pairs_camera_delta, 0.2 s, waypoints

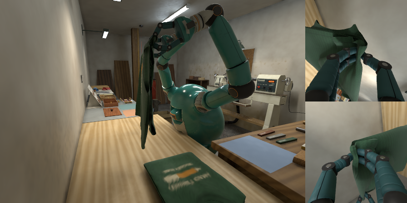R -21 -268 782, -88 45 -15, 44 89 12, 4, tips 0 -12 145, 12 9 145, -12 9 146. L 9 -214 534, -90 43 0, -42 -87 -24, 3, tips 0 15 146, 12 -4 146, -12 -5 145. Base. Camera 474, 0 -98 -21

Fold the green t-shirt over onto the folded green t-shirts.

R: position x=+0 y=+0 z=+0 rotation rx=-0.1 ry=+0.0 rz=+0.1 grip=-4 thumb thumb_x=+0 thumb_y=+25 thumb_z=-14 index index_x=+0 index_y=-18 index_z=-8 middle middle_x=+0 middle_y=-19 middle_z=-8 | L: position x=+0 y=+0 z=+0 rotation rx=-0.1 ry=+0.0 rz=+0.1 grip=-3 thumb thumb_x=+0 thumb_y=-27 thumb_z=-15 index index_x=+0 index_y=+21 index_z=-11 middle middle_x=+0 middle_y=+17 middle_z=-9 | base forward=-3 left=+6 turn_left=+1.1
